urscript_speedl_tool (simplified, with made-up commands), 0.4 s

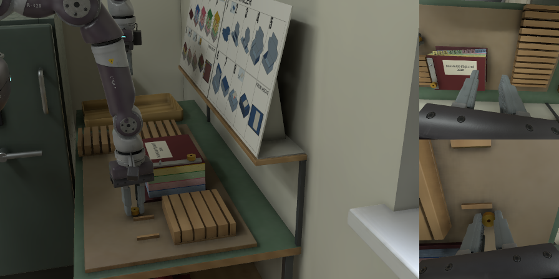R -191 596 1058, 0 100 -1, -92 -1 -38, 21. L -232 336 1345, 0 100 0, -10 0 100, 36. Base. Camera 1391, -1 37 93, 100 2 0

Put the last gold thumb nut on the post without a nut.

right: speedl(in_tool([-0.030, -0.070, -0.168, 0.00, -0.02, -0.23]), a=5)
right: rq_move(255)
left: speedl(in_tool([0.000, 0.000, 0.000, 0.00, 0.00, 0.00]), a=5)
left: rq_move(157)
set_base([0.000, 0.000, 0.000])
